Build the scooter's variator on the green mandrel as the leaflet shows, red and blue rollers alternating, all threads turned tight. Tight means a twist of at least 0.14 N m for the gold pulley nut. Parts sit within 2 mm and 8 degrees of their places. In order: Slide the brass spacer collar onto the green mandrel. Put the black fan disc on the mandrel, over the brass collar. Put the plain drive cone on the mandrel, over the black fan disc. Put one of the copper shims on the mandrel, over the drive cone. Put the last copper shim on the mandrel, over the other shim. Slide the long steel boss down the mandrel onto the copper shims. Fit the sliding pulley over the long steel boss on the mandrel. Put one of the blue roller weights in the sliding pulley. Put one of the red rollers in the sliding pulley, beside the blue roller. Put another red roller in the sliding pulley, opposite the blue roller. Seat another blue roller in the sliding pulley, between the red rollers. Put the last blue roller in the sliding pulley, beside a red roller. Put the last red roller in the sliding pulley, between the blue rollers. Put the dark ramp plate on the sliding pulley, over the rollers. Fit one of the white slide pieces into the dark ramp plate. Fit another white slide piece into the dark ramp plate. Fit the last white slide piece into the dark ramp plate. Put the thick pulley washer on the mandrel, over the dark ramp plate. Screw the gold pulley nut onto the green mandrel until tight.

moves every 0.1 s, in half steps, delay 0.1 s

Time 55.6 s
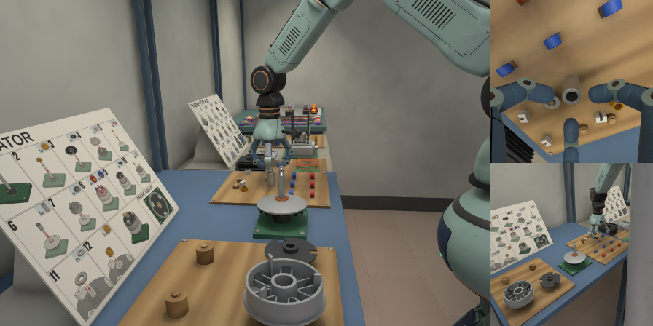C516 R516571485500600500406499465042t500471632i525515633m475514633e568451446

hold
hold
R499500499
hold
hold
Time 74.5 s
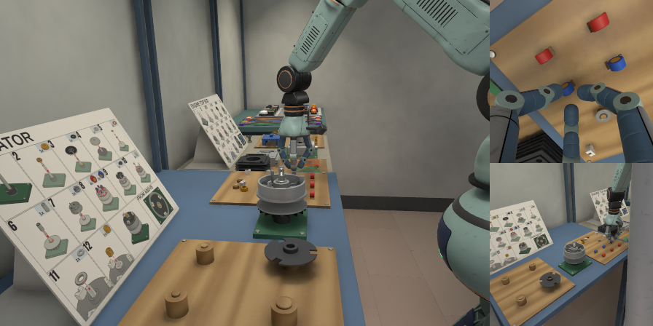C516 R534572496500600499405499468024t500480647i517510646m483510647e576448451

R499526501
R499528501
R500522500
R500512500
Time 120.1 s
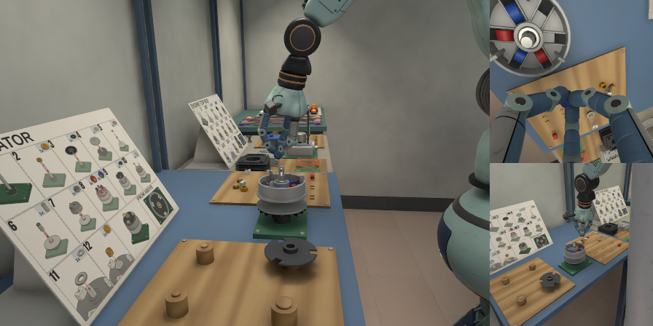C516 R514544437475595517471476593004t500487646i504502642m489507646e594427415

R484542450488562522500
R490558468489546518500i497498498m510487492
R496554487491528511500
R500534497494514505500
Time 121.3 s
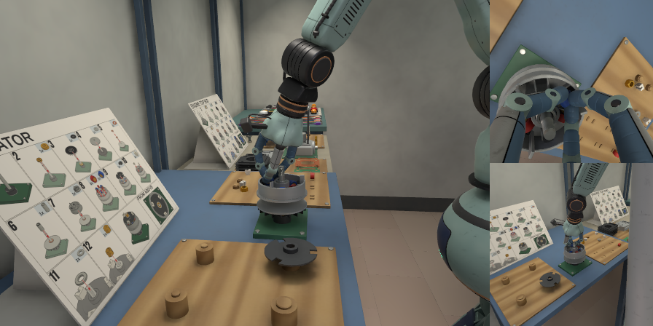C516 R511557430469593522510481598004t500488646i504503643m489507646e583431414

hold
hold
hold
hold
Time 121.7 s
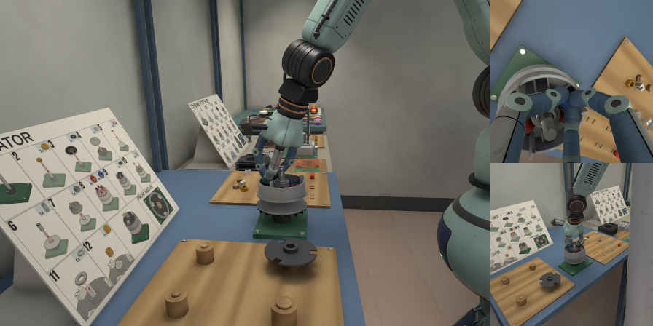C516 R511557430469593522510481598005t500488646i504503643m489507646e583431414

hold
R500496500
R500490500i499498500m510486492
hold
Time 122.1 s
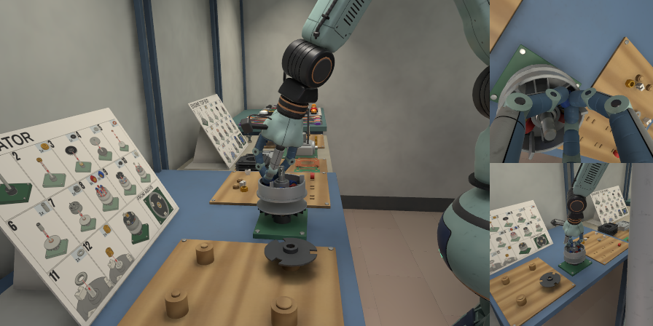C516 R511556430469593522510481598005t500488646i504503643m488507646e584430414

hold
hold
R500502500
R501506501
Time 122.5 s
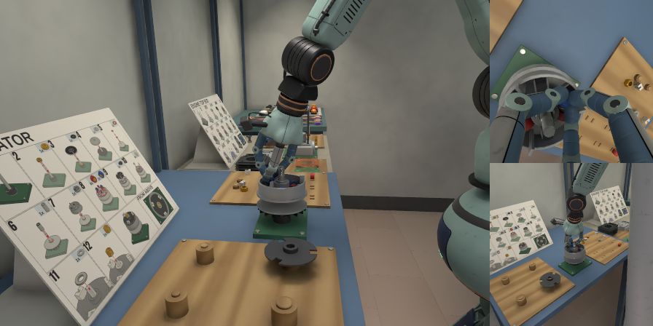C516 R511556430469593522510481598005t500487646i504502643m488507646e584430414

R501508501
R500508500
hold
hold
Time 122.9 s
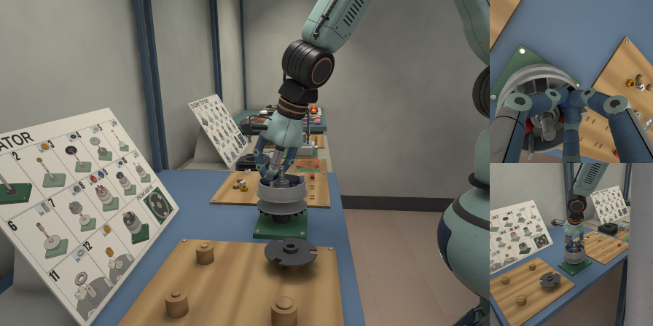C516 R511557430469593522510481598005t500487646i504502643m488507646e583431414

R500500500
hold
Rt499508496i500499500m509491495
Rt500503499i500499500m503496498
Rt500499500i501501500m499500500
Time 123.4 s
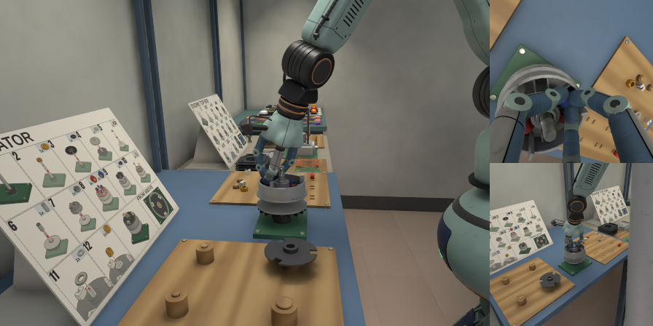C516 R511557430469593522510481598005t500487646i504502643m488507647e583431414

Rt500497500i503502500m497501500
Rt500496499i504502500m496502499
hold
Rt500499500i504503501m499501500
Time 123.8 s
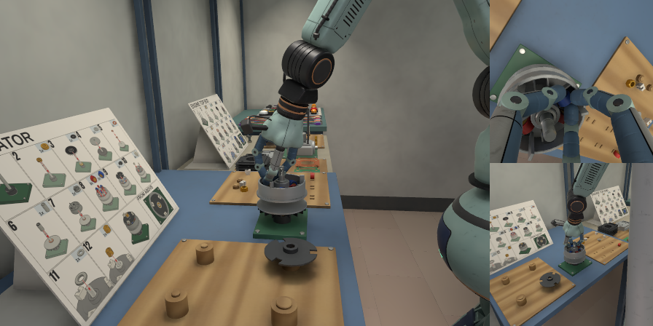C516 R511557430469593522510481598014t500483646i508504643m484509646e583431414

Rt500499500i506504502
R500498500t500499501i506504503
R500490500i505503502
R500480500i505502502
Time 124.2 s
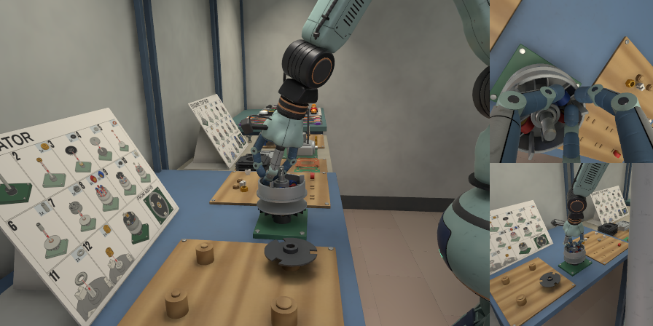C516 R511556430469593522510481598019t500482647i513508646m484509646e584430414

R501462501i502501501
R504446507t500498500i503501500m498501500
R517450533497502497500i502501500
R531466564495504491500i502501500
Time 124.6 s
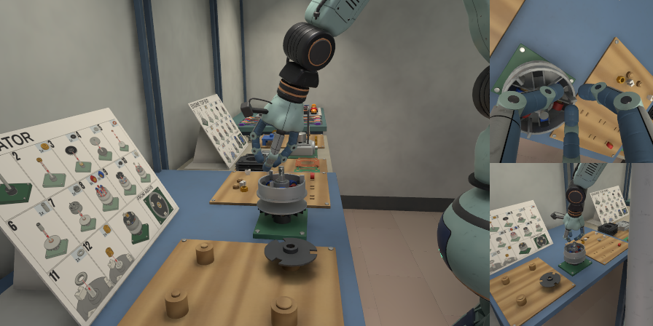C516 R514546435471593520511482598023t500480647i517509646m483510646e592427414

R541492580493504490500
R545514584491504490500
R543530582492504488500
R542536581492504488500
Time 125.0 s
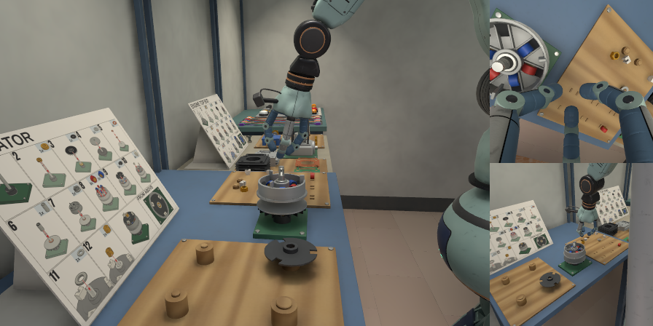C516 R523548450478596515512488598024t500480647i517510646m483510646e594427419

R543540580492506488500
R545542581492506488500
R543540580492504488500
R543542580492504488500
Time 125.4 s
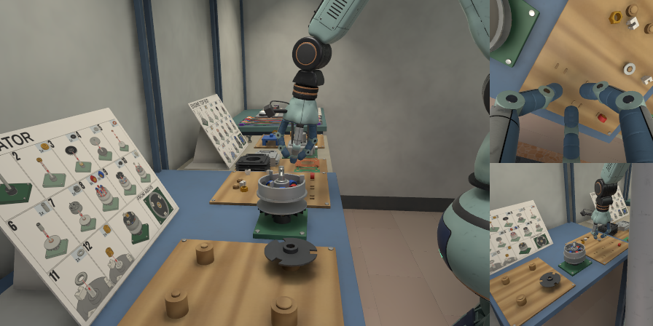C516 R533557468486599508515494599024t500480647i517510646m483510646e588431429

R543542580495504488500
R543542580495504488500
R542540578492504488500
R539538572492504488500
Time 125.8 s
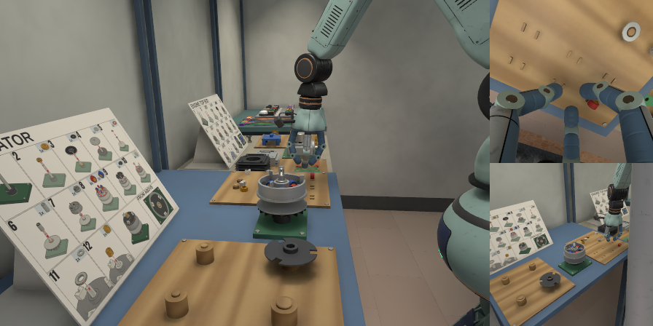C516 R543567487496600501518500598024t500480647i517510646m483510646e584438442

R532530558495504491500
R522522542497504494500
R513510520
R504502504501500499500
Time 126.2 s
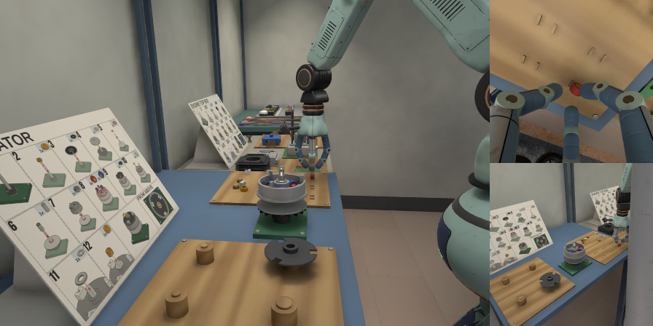C516 R548571494499600499520501598024t500480647i517510646m483510646e583443450

R500500500
hold
R500502500
R499514499
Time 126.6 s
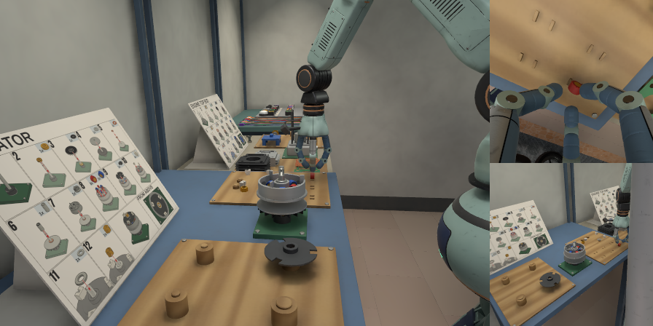C516 R548571494499600500520501598024t500480647i517510646m483510646e582443450

R499528499
R500530500
R500522500
hold
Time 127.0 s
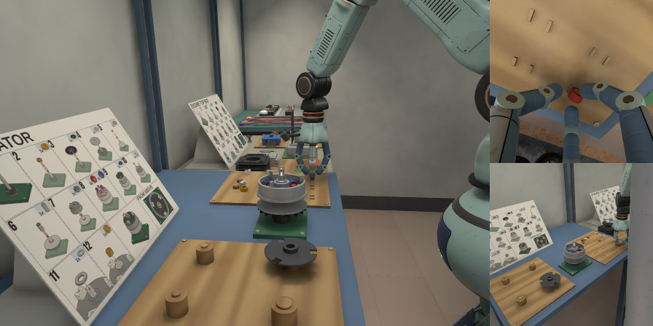C516 R548577494500600499520501598024t500480647i517510646m483510646e580446452

R500502500
Rt500505500i496498500m504498500
hold
Rt500505500m504498500
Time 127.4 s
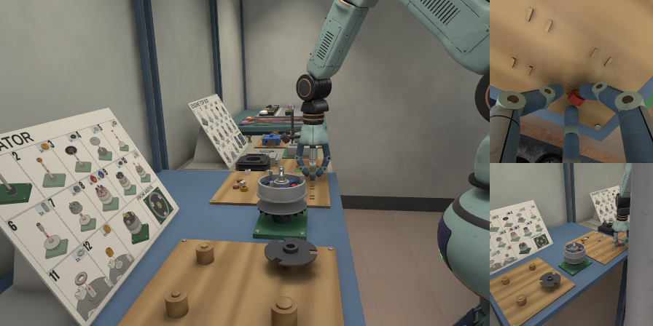C516 R548577494500600500520500598019t500483647i515508646m485509647e580446452

Rt500505500i496498500m504497500
Rt500505500i496498500m504497500
Rt500505500i496498500m504497500
Rt500502499i497498498m504498498
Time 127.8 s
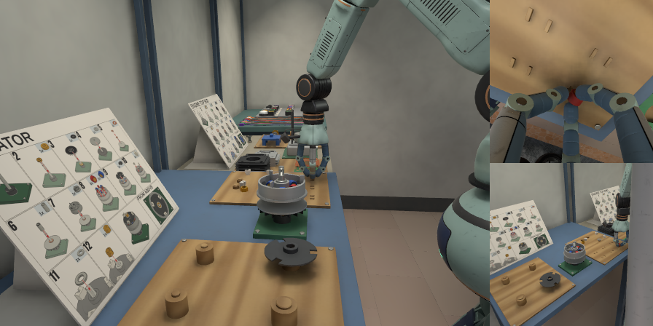C516 R548577494499600500520500598010t500489647i513507647m487506647e580446452

Rt500504497i492496495m508496495
Rt500507495i487494492m513494492
Rm513494492
R499498499
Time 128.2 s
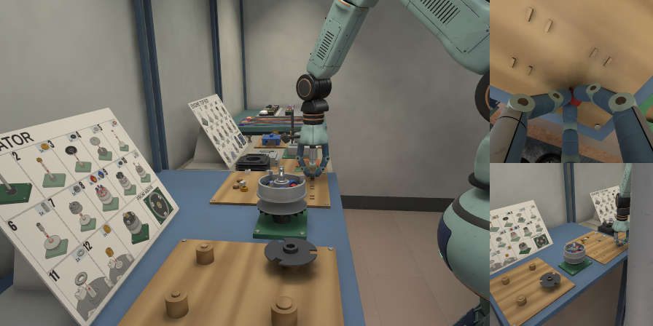C516 R548577494500600500520500598006t500492644i512505645m489504646e580446452

R497482494500502500500
R492464486500504503500
R482456462497512506500m513496493
R471456439495522507500i487495493
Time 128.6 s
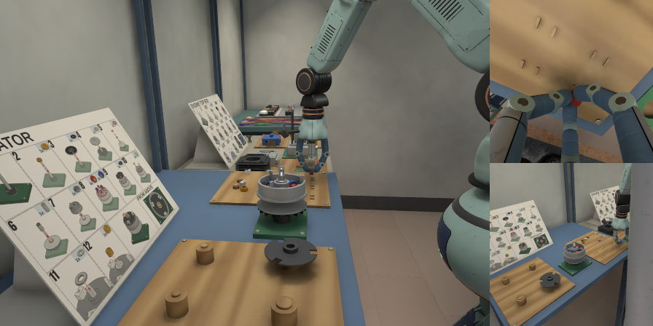C516 R545571490497600499525502597006t500492644i512505645m489504646e582442448

R465456426494526508500
R461454419493528510500
R460454418490530509500
R458456416490530509500t500504498i487496493
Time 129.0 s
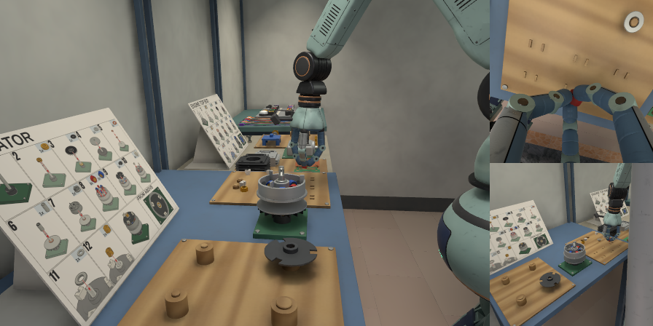C516 R537561473490599495544508589006t500492644i512504645m489504646e586435436

R458456416490528509500
R460456415488528511500
R461456416487530509500
R461456416487530509500
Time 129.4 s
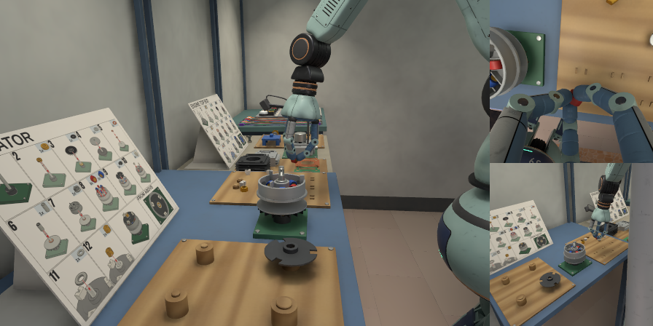C516 R528551454482598491562518576006t500492644i512505645m489504646e591429426

R458458416487528509500
R457462415486526508500
R457474412486528508500
R457490412486528508500
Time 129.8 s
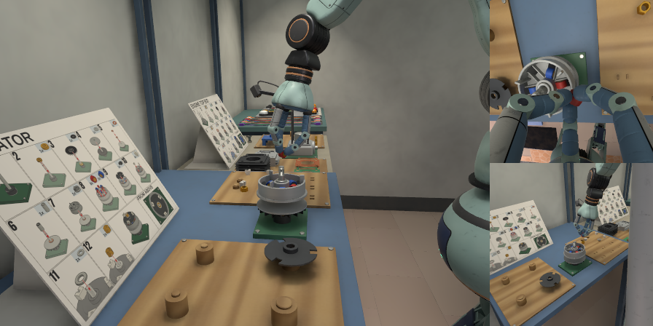C516 R518543435473596487575529559006t500492644i512505645m489504646e595427419

R462522423486526508500i486496493
R470552441486524505500m513497493
R483562467490516504500
R495554491494508503500
